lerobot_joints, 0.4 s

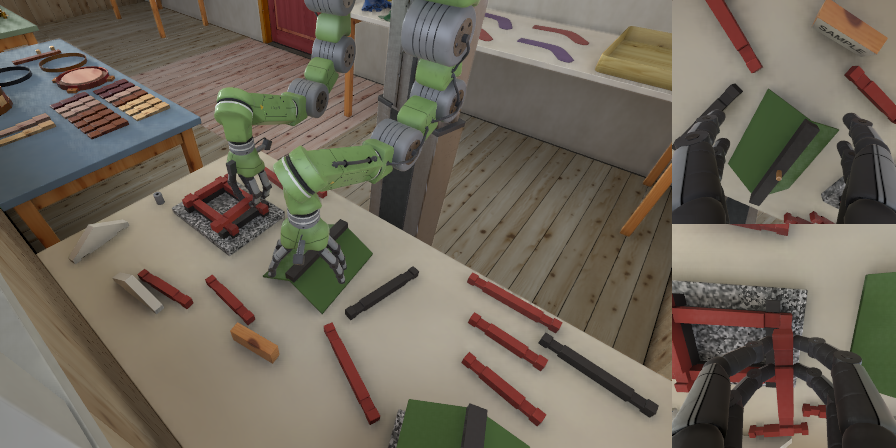R joints -27 -7 58 64 115 154 31, 459 -5 108, 0 0 -100, -36 93 0, 16, tips 18 -17 146, 18 16 146, -18 16 146, -18 -16 146. L joints 15 -20 79 54 121 148 -115, 467 301 124, 0 -1 -100, 77 -64 0, 126, tips 18 74 147, 18 -74 147, -18 -74 147, -18 74 147. Torso joints 725. Base. Camera 702 758 756, -40 -59 -70, -83 56 0
{"right_j1.pos": -26.9, "right_j2.pos": -6.9, "right_j3.pos": 57.7, "right_j4.pos": 64.2, "right_j5.pos": 115.1, "right_j6.pos": 153.6, "right_j7.pos": 30.9, "right_grip.pos": 13, "right_thumb_x.pos": 18.1, "right_thumb_y.pos": -16.6, "right_thumb_z.pos": 145.9, "right_index_x.pos": 18.4, "right_index_y.pos": 15.6, "right_index_z.pos": 145.9, "right_middle_x.pos": -18.4, "right_middle_y.pos": 16.0, "right_middle_z.pos": 146.1, "right_ring_x.pos": -18.4, "right_ring_y.pos": -16.2, "right_ring_z.pos": 146.2, "left_j1.pos": 15.1, "left_j2.pos": -20.0, "left_j3.pos": 78.7, "left_j4.pos": 53.8, "left_j5.pos": 120.5, "left_j6.pos": 147.5, "left_j7.pos": -114.7, "left_grip.pos": 100, "left_thumb_x.pos": 18.4, "left_thumb_y.pos": 74.0, "left_thumb_z.pos": 146.6, "left_index_x.pos": 18.4, "left_index_y.pos": -74.1, "left_index_z.pos": 146.5, "left_middle_x.pos": -18.4, "left_middle_y.pos": -74.1, "left_middle_z.pos": 146.5, "left_ring_x.pos": -18.4, "left_ring_y.pos": 74.1, "left_ring_z.pos": 146.5, "t1.pos": 725.3, "forward.pos": 0.0, "left.pos": 0.0, "turn_left.pos": 0.0}

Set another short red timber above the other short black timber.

{"right_j1.pos": -26.8, "right_j2.pos": -6.5, "right_j3.pos": 57.4, "right_j4.pos": 64.0, "right_j5.pos": 115.3, "right_j6.pos": 153.3, "right_j7.pos": 31.0, "right_grip.pos": 1, "right_thumb_x.pos": 19.1, "right_thumb_y.pos": -4.6, "right_thumb_z.pos": 140.9, "right_index_x.pos": 17.4, "right_index_y.pos": -0.4, "right_index_z.pos": 138.9, "right_middle_x.pos": -19.4, "right_middle_y.pos": -1.0, "right_middle_z.pos": 139.1, "right_ring_x.pos": -19.4, "right_ring_y.pos": 1.8, "right_ring_z.pos": 138.2, "left_j1.pos": 15.0, "left_j2.pos": -19.6, "left_j3.pos": 78.3, "left_j4.pos": 53.5, "left_j5.pos": 120.6, "left_j6.pos": 147.4, "left_j7.pos": -114.5, "left_grip.pos": 100, "left_thumb_x.pos": 18.4, "left_thumb_y.pos": 74.0, "left_thumb_z.pos": 146.6, "left_index_x.pos": 18.4, "left_index_y.pos": -74.1, "left_index_z.pos": 146.5, "left_middle_x.pos": -18.4, "left_middle_y.pos": -74.1, "left_middle_z.pos": 146.5, "left_ring_x.pos": -18.4, "left_ring_y.pos": 74.1, "left_ring_z.pos": 146.5, "t1.pos": 725.3, "forward.pos": -24.5, "left.pos": 8.1, "turn_left.pos": -4.2}
